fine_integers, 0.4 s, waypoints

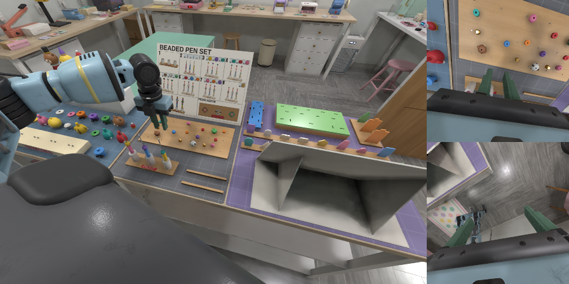R 389 -467 352, 0 0 -100, 0 -100 0, 110. L 487 437 92, -2 0 -100, 27 -96 0, 24. Base. Head 30 48. Camera 184 39 514, 58 33 -74, 50 -87 0
38929,-46708,35188,-31407,-4,7,11000,48683,43715,9165,31100,4252,-264,2371,0,0,0,5212,8392

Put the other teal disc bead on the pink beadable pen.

38953,-46714,35205,-31408,-4,5,11000,55200,51996,6273,31146,4243,-146,2371,4,8,0,5188,8386
